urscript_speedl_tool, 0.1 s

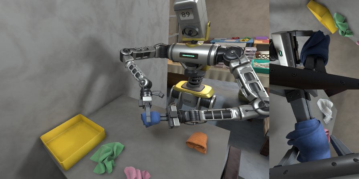R 31 469 543, -3 71 -71, 2 -71 -71, 86. L 66 461 554, -100 -3 1, -2 51 -86, 4. Base. Camera 637, -4 45 89, 100 8 0

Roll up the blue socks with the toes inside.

speedl(in_tool([0.003, -0.007, 0.018, 0.00, 0.00, 0.00]), a=5) # right
rq_move(64) # right
speedl(in_tool([0.000, 0.000, 0.000, 0.00, 0.00, 0.00]), a=5) # left
rq_move(245) # left
set_base([0.000, 0.000, 0.00])
